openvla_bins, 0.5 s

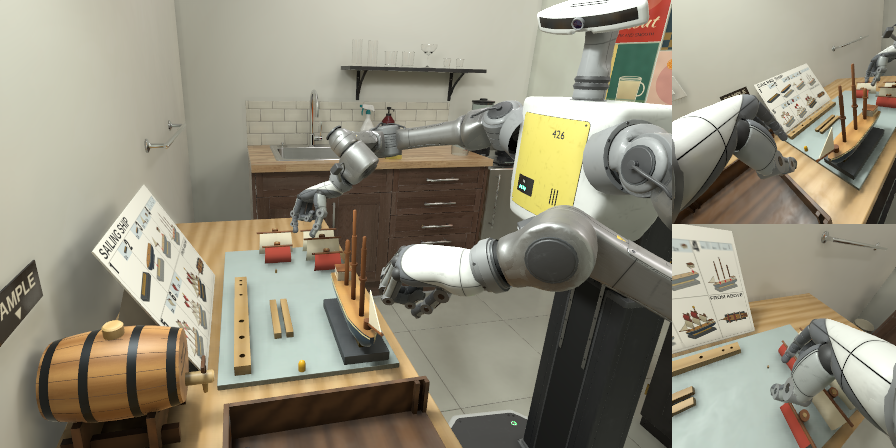R -84 16 1131, -24 97 -2, -81 -19 56, 24, tips 14 23 134, 16 79 135, 7 47 80, -11 44 71. L 99 114 631, -23 68 69, 91 40 -9, 18, tips 15 -27 135, 17 -75 136, 7 -47 80, -11 -43 71. Base. Camera 536, 2 -94 -34

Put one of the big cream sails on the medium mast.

93 106 176 131 193 149 59 128 128 128 128 128 128 128 128 128 128 128 128 128 128 128 128 128 128 44 128 128 128 128 128 128 128 128 128 128 128 128 128 128 128
